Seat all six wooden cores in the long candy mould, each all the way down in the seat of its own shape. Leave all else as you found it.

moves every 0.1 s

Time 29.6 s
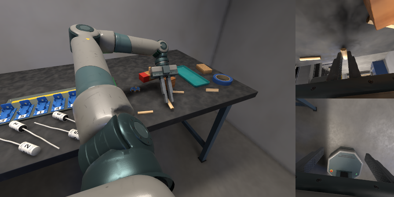C536 R604574282500600500530500405128e621525200 L526599377516575435596503526016e442531381

L502468528515491513500
L503471535516490514500
L503475539517490514500
L502478541517490514500
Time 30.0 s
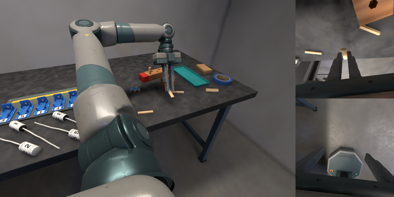C536 R604574282500600500530500405128e621525201 L527590386510586449592511537016e445528382

L502480542518490514500
L502482542517491514500
L501483543518491514500e530480504
L501484544518491514500
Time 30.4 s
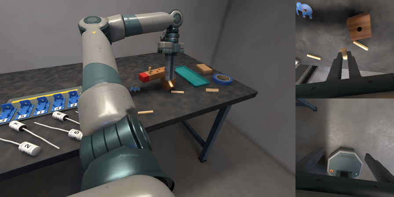C536 R604574282500600500530500405128e621525201 L528583403498595470584518551016e454525384

L501484545518490514500
L502485545518490514500
L503486545518491514500
L503487546518491514500
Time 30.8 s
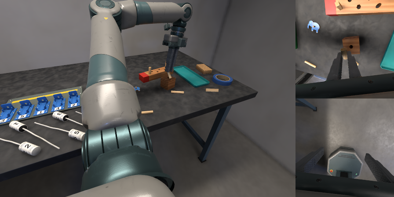C536 R604574282500600500530500405128e621525201 L529579417485598487575520563016e466512383

L502488546518491514500
L501489548518491514500
L501491548518491514500
L501493548518491514500
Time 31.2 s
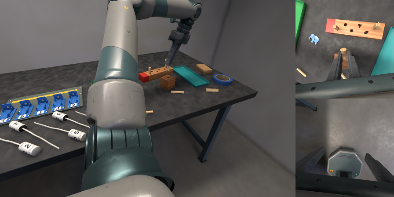C536 R604574282500600500530500405128e620525201 L530575435467594505563517576016e483504381

L501496549519491515500
L500500549519491515500
L500507545519491515500
L500516538518491514500
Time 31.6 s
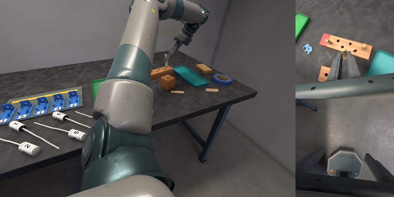C536 R604574282500600500530500405128e620525201 L530575452450584519550511586016e502506380

L499521528517492513500
L499522517514494511500
L498517508510496508500
L499508502506498504500
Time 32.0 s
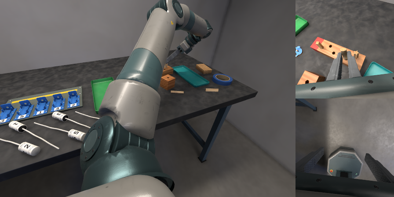C536 R604574282500600500530500405128e620525200 L530583459437573528542502591016e515513380

hold
hold
hold
L499499498
hold
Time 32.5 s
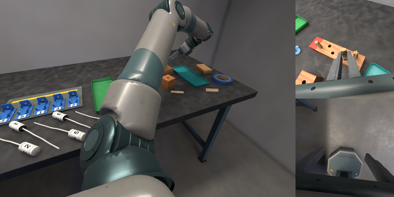C536 R604574282500600500530500405128e620525201 L530583460436571529541500591016e516513380

L498501498500499501500
L498503498
L498505498
L499505498
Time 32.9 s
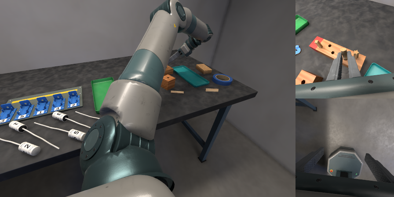C536 R604574282500600500530500405128e620525201 L530585459435571528541501591016e517514380

L499505498
L499505498
L499504498
hold
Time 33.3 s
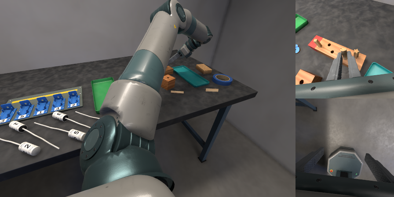C536 R604574282500600500530500405128e620525201 L530586460435570528541501591016e517515381

hold
hold
L499500498
L499495499
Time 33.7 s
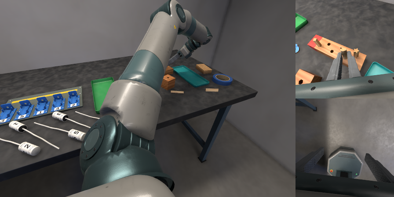C536 R604574282500600500530500405128e620525201 L530587459435571528541501591016e517515381

L499495498
L499499498
hold
hold
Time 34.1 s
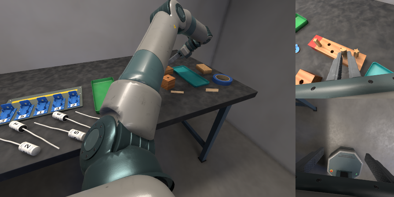C536 R604574282500600500530500405128e620525201 L530587459435571528541501591016e517515381

hold
hold
L499502499
L499506499
L499511499
